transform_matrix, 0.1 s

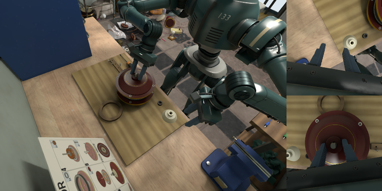R 469 -35 145, 41 12 -90, 24 -97 -2, 39. L 444 270 187, 26 -21 -94, -63 -78 0, 44. Base. Camera 750 355 667, -38 -43 -82, -82 57 8
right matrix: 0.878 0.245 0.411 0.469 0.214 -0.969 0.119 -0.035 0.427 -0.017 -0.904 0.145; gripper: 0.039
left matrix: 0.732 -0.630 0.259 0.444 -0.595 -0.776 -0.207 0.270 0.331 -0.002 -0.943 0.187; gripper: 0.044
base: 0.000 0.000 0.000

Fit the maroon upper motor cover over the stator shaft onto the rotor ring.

right matrix: 0.877 0.245 0.413 0.468 0.214 -0.969 0.120 -0.035 0.429 -0.017 -0.903 0.121; gripper: 0.029
left matrix: 0.732 -0.630 0.259 0.444 -0.595 -0.776 -0.207 0.270 0.332 -0.002 -0.943 0.187
